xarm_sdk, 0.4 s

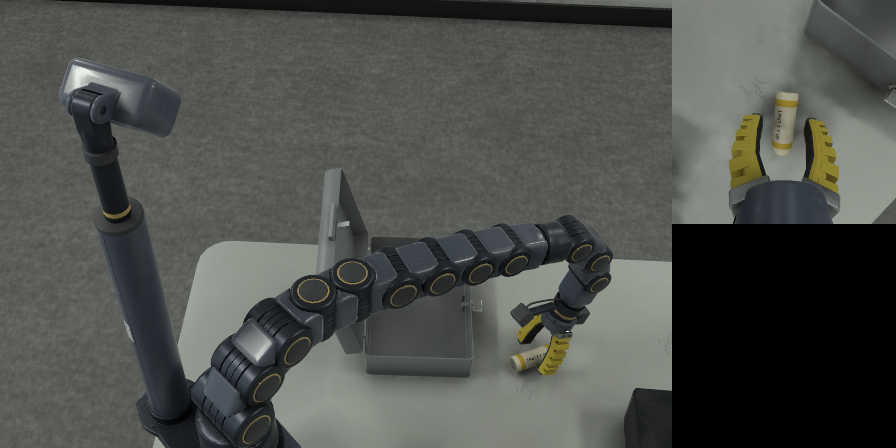R 494 -80 31, -35 11 -93, 30 95 0, 46. Camera -276 -589 1277, 41 54 -73, 78 -62 -3
arm.set_servo_cartesian([493.9, -79.5, 31.2, -179.9, -21.2, 162.6])
arm.set_gripper_position(446)

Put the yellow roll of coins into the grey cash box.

arm.set_servo_cartesian([493.0, -79.1, 20.6, -179.9, -21.2, 162.6])
arm.set_gripper_position(3)
